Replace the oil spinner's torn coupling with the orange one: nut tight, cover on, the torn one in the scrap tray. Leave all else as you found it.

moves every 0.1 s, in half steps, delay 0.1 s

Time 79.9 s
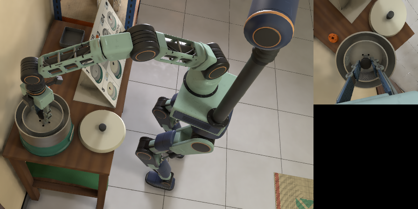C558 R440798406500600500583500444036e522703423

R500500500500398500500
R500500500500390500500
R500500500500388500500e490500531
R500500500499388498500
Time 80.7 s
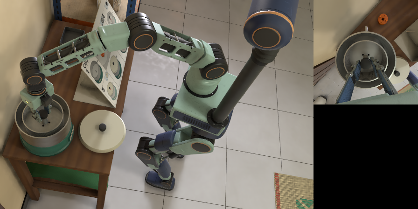C558 R440798406499600500550500587036e520702433

R501500502499388498500
R501500502499388498500
R501498502499388498500
R501498502500388500500
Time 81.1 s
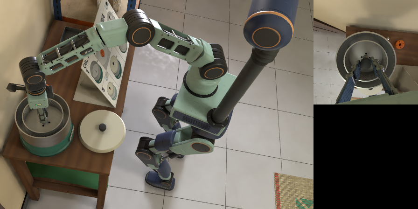C558 R440798406500600500467500594036e518703438

R501498502500390500500
R501498502499388498500
R501498502500388500500
R501498502500388500500
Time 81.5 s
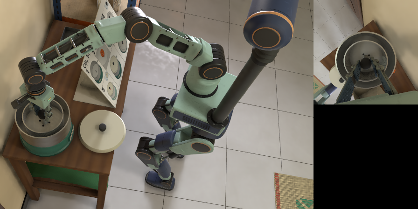C558 R440798406500600500407500537036e517705443

R501498502499388498500
R501498502499388498500
R499498503500386500500
R499496503500388500500
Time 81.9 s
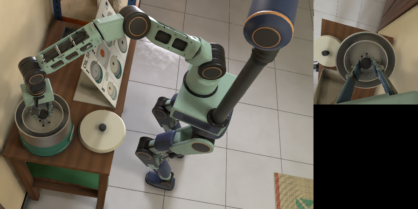C558 R440798406500600500411499453036e515707447

R499496503500392500500
R499496503500414500500e492514518
R499496503500438500500
R499496503500466500500
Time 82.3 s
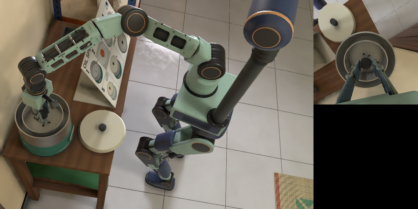C558 R440798406500600500465499406036e514710451

hold
hold
R500500500500500500500
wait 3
R500500500500502500511
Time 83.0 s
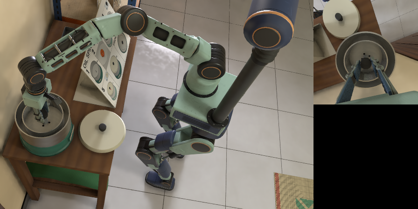C558 R440798406500600500475500403036e513710452

hold
R500500500500500500500
hold
hold
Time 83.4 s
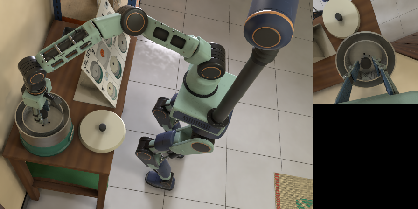C558 R440798406500600500475500403047e513710452

R500498500500522500500
R500498500500554500500
R500498500500582500500
R498500501502600499500
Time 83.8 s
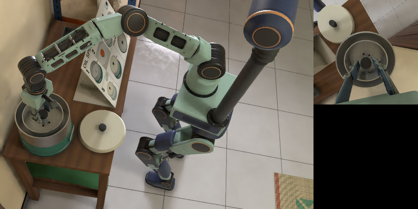C558 R440798406500600500449500414047e514709451

R500500500502608499500
R500500500500612500500
R500498500500612500500
R500500500500614500500
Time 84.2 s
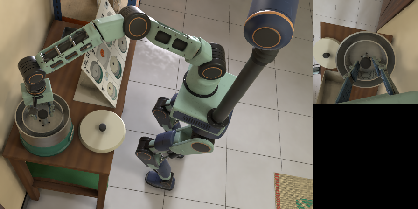C558 R440798406500600500402500480047e515707447

R499502498501612502500
R500500500500612500500
R500500500500612500500
R501500502502612499500e505496483
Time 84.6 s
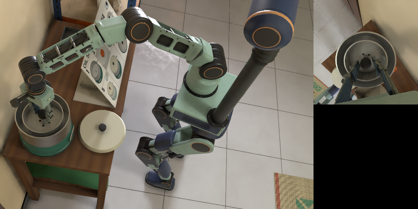C558 R440798406500600500421500561047e517704442

R502500499502612499500
R500500500500614500500
R500500500501612502500
R500500500500612500500
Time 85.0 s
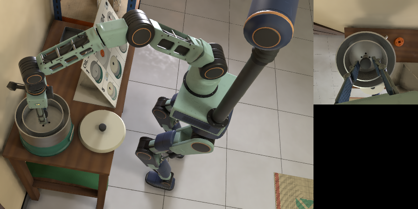C558 R440798406500600500495500600047e518703438

R500500500500612500500
R498502501500612500500
R499500498501612502500
R500500500501612502500
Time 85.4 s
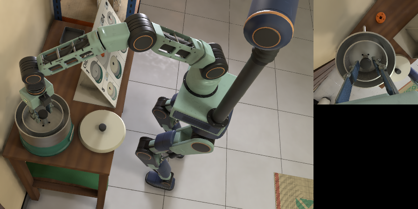C558 R440798406500600500572500569047e520703433

R500500500500612500500
R500500500500612500500
R500500500502612499500
R500500500502610499500
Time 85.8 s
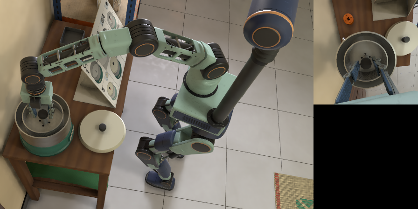C558 R440798406500600500600500491047e521702427

R500502500501594502500
R500502500501568502460
R500500500500540500460
R500500500500514500460
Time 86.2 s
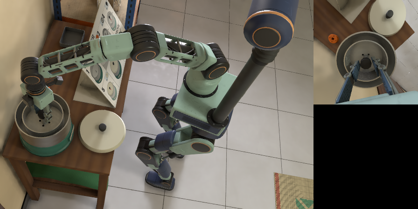C558 R440798406500600500575500434039e522703423

R498500501500502500490
R498500501500500500490
R498500501500500500490
R498500501500498500500
R498500501500476500500
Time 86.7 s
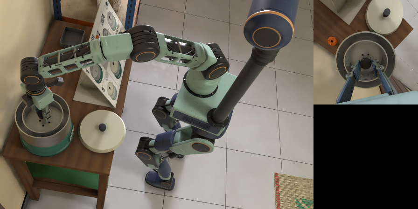C558 R440798405500600500573500432036e522703422

R498500501500446500500
R498500501500420500500
R498500501500400500500
R498500501500390500500
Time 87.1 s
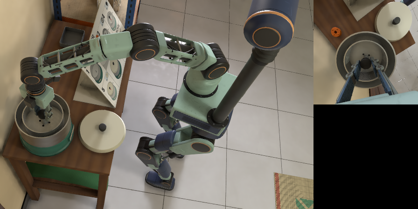C558 R440798405500600500593500462036e522703424

R498500501499384498500e492500535
R498500501499384498500
R500500500499386498500
R500500500499386498500
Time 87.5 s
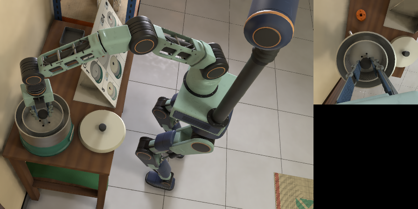C558 R440798406499600500590500544036e520702430

R500498500499388498500
R500498500499388498500
R501498502499388498500
R501498502499386498500
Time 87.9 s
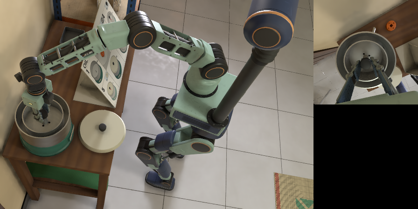C558 R440798406499600500525500597036e519702435

R500498500499388498500
R500498500500388500500
R501498502500388500500
R501498502500388500500
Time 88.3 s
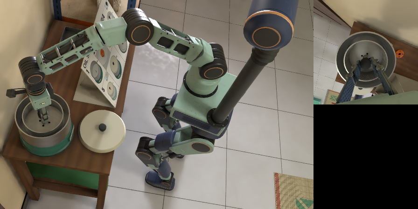C558 R440798406500600500442500582036e517704440

R501498502500386500500
R501498502500388500500
R501498502500388500500
R501496502500388500500
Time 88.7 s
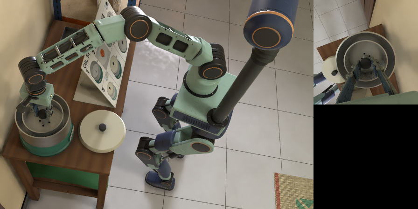C558 R440798406500600500400500510036e516706445

R501496502500388500500
R501496502499388498500
R499496503500388500500
R499496503500406500500
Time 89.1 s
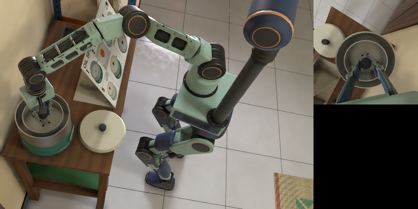C558 R440798406500600500428500431036e515708449

R499496503500434500500
R499496503500460500500
Re496508506
hold
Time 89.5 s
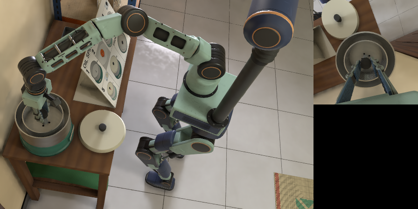C558 R440798406500600500473500404036e514710451

hold
R500500500500500500500
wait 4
R500500500500500500511
hold
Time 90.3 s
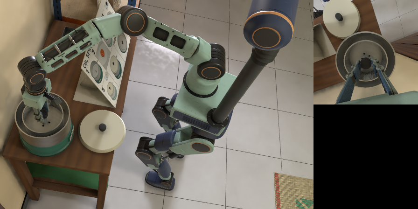C558 R440798406500600500475500403036e513711452

hold
hold
R500498500500518500500
R500498500500548500500
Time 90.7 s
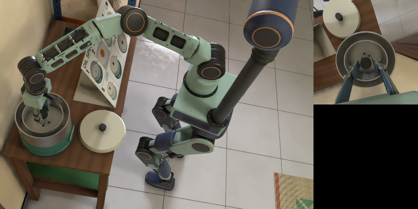C558 R440798406500600500475500403047e513711452

R500498500500576500500
R500498500500598500500
R500500500500610500500
R500500500500612500500
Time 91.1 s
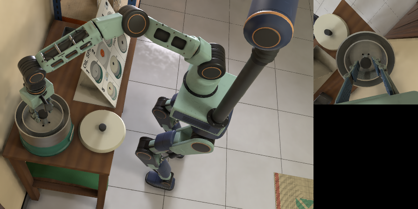C558 R440798406500600500429500430047e515708449

R500500500502610499500
R500500500502612499500
R500500500500612500500
R500500500500612500500
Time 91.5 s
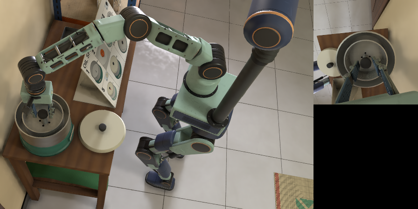C558 R440798406500600500400500507047e516706444

R500500500500612500500
R500500500501612502500e505492485
R500500500501612502500
R500500500500612500500
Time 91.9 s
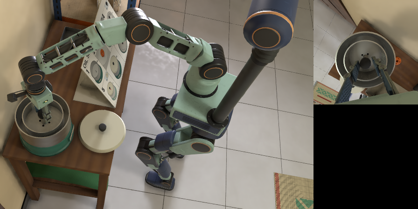C558 R440798406500600500441500580047e518704440

R499500498500614500500
R500500500500612500500
R500500500500612500500
R500502500500612500500
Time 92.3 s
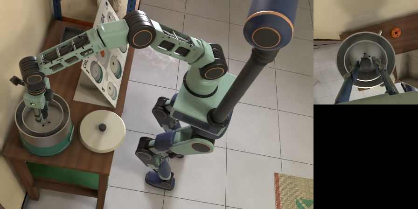C558 R440798406500600500522500597047e519703435

R500500500500614500500
R500500500500612500500
R500500500501612502500
R500500500503612501500
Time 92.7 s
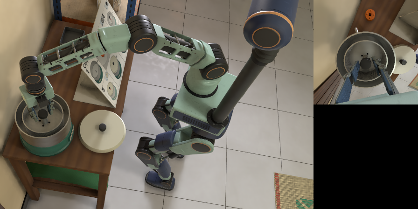C558 R440798406500600499589500546047e520702430

R500500500500612500500
R500502500500612500500
R500500500500598500500
R499500498500572500500
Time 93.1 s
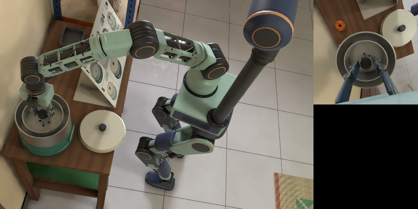C558 R440798406500600500593500463047e522703425

R501500502500544500460
R500500500502518499460
R500500500500504500460
R498502501501500502463
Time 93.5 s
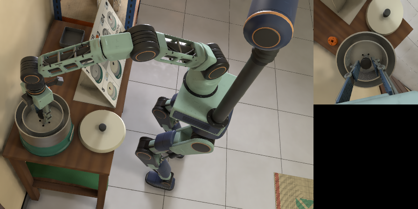C558 R440798405500600500573500432037e522703423

hold
hold
R498500501500482500500
R498500501500452500500
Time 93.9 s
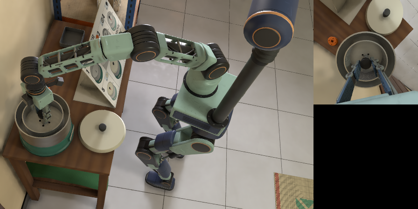C558 R440798405500600500573500432036e522703423

R498500501500424500500
R498500501500402500500
R500500500500390500500
R500500500500388500500
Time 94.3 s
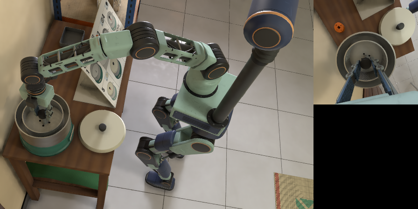C558 R440798406500600500598500478036e522702426

R500500500499388498500
R500500500499388498500e490502531
R500500500499386498500
R500500500499386498500
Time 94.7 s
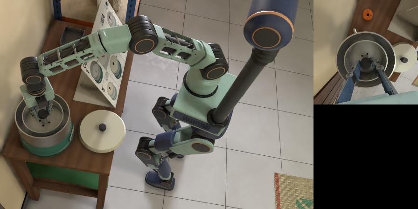C558 R440798406499600500581500559036e520702431

R500500500499388498500
R501500502499388498500
R501500502499388498500
R501500502500386500500
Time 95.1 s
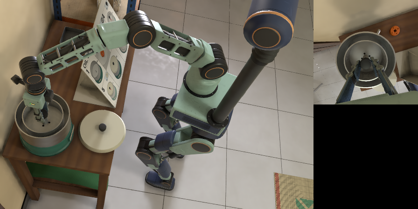C558 R440798406500600500508500600036e519703436

R501498502500388500500
R501498502500388500500
R501498502500390500500
R501498502500390500500
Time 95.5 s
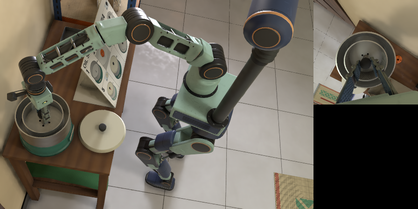C558 R440798406499600500429500570036e517704441

R501498502500388500500
R501498502500388500500
R501498502500388500500
R501498502500388500500
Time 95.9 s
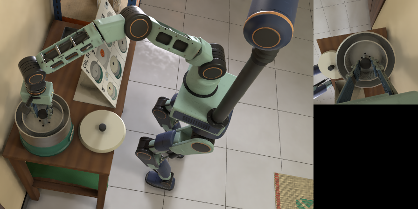C558 R440798406500600500400499493036e516706446

R499498503500386500500
R501498502500386500500e491516522
R501498502500402500500
R498498501500428500500
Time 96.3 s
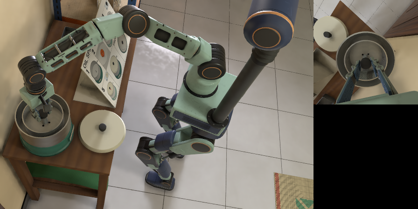C558 R440797406500600500441500419036e514709450

R498500501500456500500
R500500500500482500500
hold
hold
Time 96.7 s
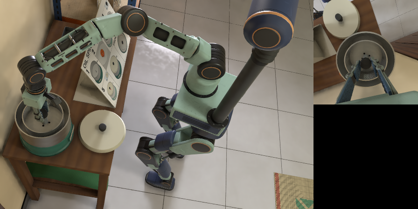C558 R440797406500600500474500403036e514710452

R500486500
R500470500
R500454500
R500446504500502500500
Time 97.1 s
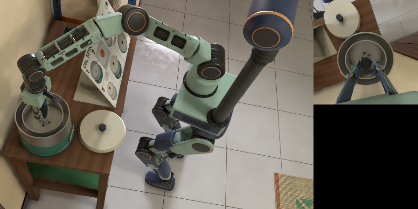C558 R440794406500600500474500403036e514709452

R498442518502510499500
R499444539502522499500
R507456566500534500500
R516470590500542500500
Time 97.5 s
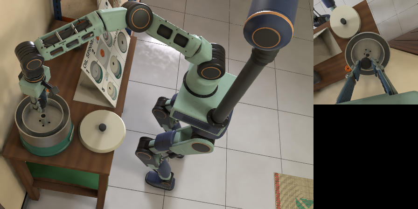C558 R440782410500600500466500406036e517704452

R524488600499548498500
R532506597499552498500e537464561
R534526592500556500500
R534542587500556500500
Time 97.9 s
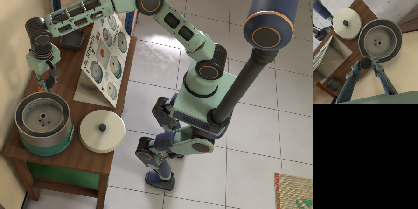C558 R445779431500600500435500424036e525695465

R528560577499556498500
R519574563501556497500
R509590541502556499500
R503598520500552500500
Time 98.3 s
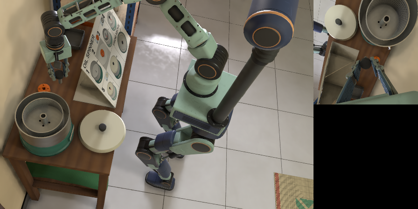C558 R451792448500600500409500459036e530692473

R502600506500548500500
R501596502503544501500
R502582499503536501500
R500566500501526502500
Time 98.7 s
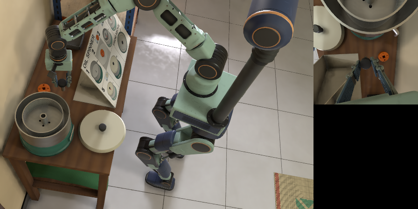C558 R451814451501600500400501496036e523699472

R500544500499514503500
R500528500
R500520500500502500500
R500518500
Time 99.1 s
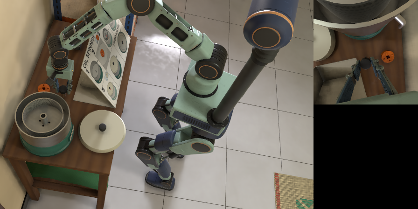C558 R451825451499600500400499509036e520704471

hold
hold
R500500500
hold
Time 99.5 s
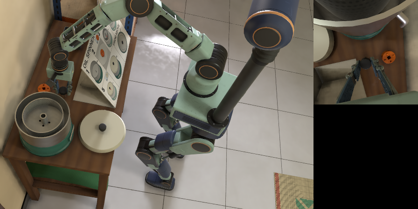C558 R451827451500600500400500510036e519705470

hold
hold
R500500500500500500514
hold
hold
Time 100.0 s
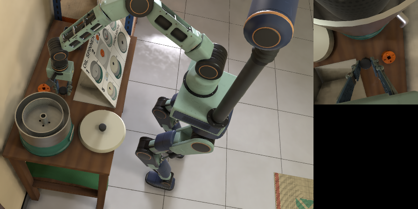C558 R451827451500600500400500509036e519705470

hold
R500496500
R500486500
R500468500500502500500
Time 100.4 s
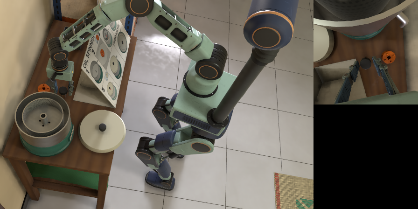C558 R451827451500600500400500509050e519705470

R500442500500510500500
R499420496500524500497
R497406492500544500500
R490402485499558498500
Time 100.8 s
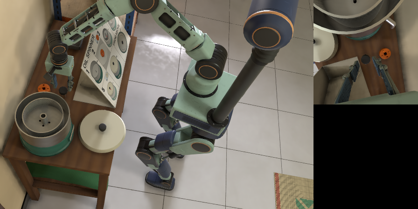C558 R451815451499600500402499519048e524698469

R482404468499564498500
R476416451502568499500
R474432435502570499500
R475452422499570498496
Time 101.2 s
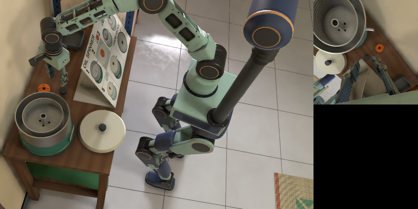C558 R448794444499600500422500562047e528691461

R478472412500570500500
R482490404502568499497
R482508400500568500500
R484528404501566502500
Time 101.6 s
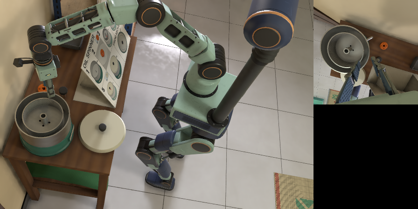C558 R443786425500600500464500593042e524693448

R487550419501558502500
R490562440500546500500
R494560472498528501500
R497552492499512503500
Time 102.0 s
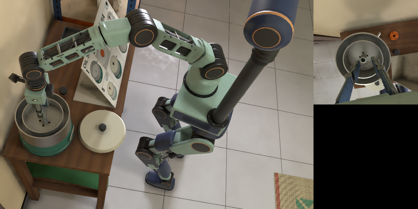C558 R441796407501600501507499600042e519702435

R500540500
R500528500500500500460
R501512502500500500460
R501502502498500501460
